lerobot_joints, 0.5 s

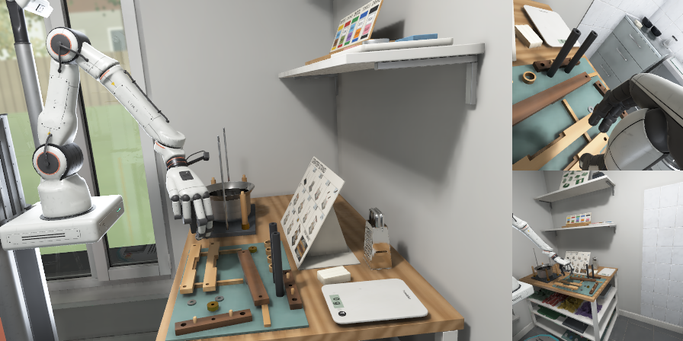R joints 5 10 135 -82 42 106, 501 -157 149, -3 -6 -100, 46 -89 4, 47, tips 21 33 177, 34 101 178, 9 101 178, -14 57 94, -30 55 84. Torso joints 586. Base. Camera 656 -1246 554, 3 98 -21, 100 -5 -8
{"j1.pos": 5.2, "j2.pos": 10.0, "j3.pos": 134.8, "j4.pos": -81.7, "j5.pos": 41.9, "j6.pos": 105.8, "grip.pos": 34, "thumb_x.pos": 21.1, "thumb_y.pos": 32.7, "thumb_z.pos": 176.8, "index_x.pos": 33.7, "index_y.pos": 100.5, "index_z.pos": 178.1, "middle_x.pos": 8.9, "middle_y.pos": 100.7, "middle_z.pos": 178.2, "ring_x.pos": -13.9, "ring_y.pos": 57.1, "ring_z.pos": 93.5, "little_x.pos": -30.2, "little_y.pos": 55.5, "little_z.pos": 84.1, "t1.pos": 586.0, "forward.pos": 0.0, "left.pos": 0.0, "turn_left.pos": 0.0}

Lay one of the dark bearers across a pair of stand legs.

{"j1.pos": 21.2, "j2.pos": 19.5, "j3.pos": 125.9, "j4.pos": -82.9, "j5.pos": 37.9, "j6.pos": 105.4, "grip.pos": 34, "thumb_x.pos": 21.3, "thumb_y.pos": 32.7, "thumb_z.pos": 176.8, "index_x.pos": 33.6, "index_y.pos": 100.6, "index_z.pos": 178.1, "middle_x.pos": 8.9, "middle_y.pos": 100.7, "middle_z.pos": 178.1, "ring_x.pos": -13.9, "ring_y.pos": 57.1, "ring_z.pos": 93.6, "little_x.pos": -29.9, "little_y.pos": 55.6, "little_z.pos": 84.1, "t1.pos": 586.0, "forward.pos": 0.1, "left.pos": 0.1, "turn_left.pos": 0.0}
